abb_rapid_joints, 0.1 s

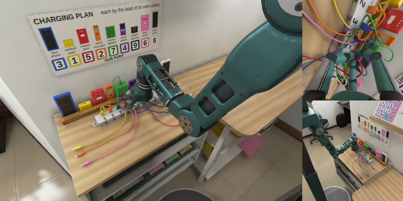R joints 0 13 96 6 -110 4, 535 24 77, 61 6 -79, 79 -9 61, 4, tips 0 -1 145, 12 7 152, -13 7 152. Torso joints 763. Base. Camera 10 283 592, 61 -42 -67, -55 -83 1
MoveAbsJ [-0.5,12.8,95.6,6.5,-110.2,4.5], vmax, fine, tool0;
g_MoveTo 3.9;
Set_thumb [0.0,-1.5,145.3];
Set_index [12.4,7.2,151.8];
Set_middle [-13.0,7.5,151.5];
Set_torso [763.1];
Set_base [0.0,0.0,0.0];

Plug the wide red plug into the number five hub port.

MoveAbsJ [-2.9,15.9,89.5,0.9,-108.2,3.2], vmax, fine, tool0;
g_MoveTo 19.2;
Set_thumb [0.0,9.7,137.6];
Set_index [-19.6,-11.9,125.8];
Set_middle [19.1,-10.5,126.5];
